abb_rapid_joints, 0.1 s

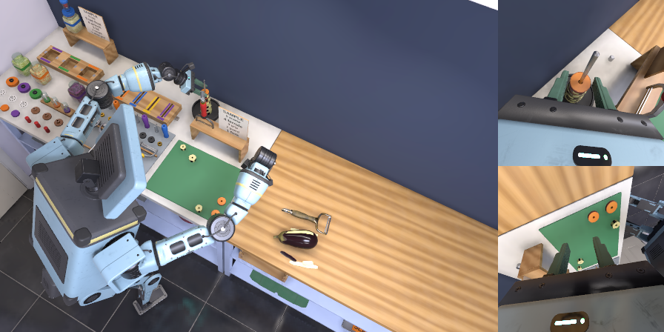R joints 114 21 -61 48 91 -115 -75, 611 -204 181, -26 26 -93, -94 -30 17, 44. L joints 122 39 -99 55 -60 43 -30, 771 289 173, 62 -45 -64, -59 -81 0, 46. Torso joints 412. Base. Camera 100 -737 1612, 35 34 -87, 77 -64 5
T_ROB_R: MoveAbsJ [113.6,21.0,-60.8,48.0,90.8,-115.5,-74.6], vmax, fine, tool0;
T_ROB_R: g_MoveTo 44.1;
T_ROB_L: MoveAbsJ [122.4,39.0,-99.1,55.4,-60.3,42.6,-30.2], vmax, fine, tool0;
T_ROB_L: g_MoveTo 45.6;
Set_torso [412.0];
Set_base [0.0,0.0,0.0];

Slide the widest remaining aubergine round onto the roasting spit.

T_ROB_R: MoveAbsJ [113.5,21.1,-60.8,48.3,90.8,-115.4,-74.4], vmax, fine, tool0;
T_ROB_L: MoveAbsJ [123.5,40.9,-99.7,58.3,-61.1,42.6,-28.6], vmax, fine, tool0;
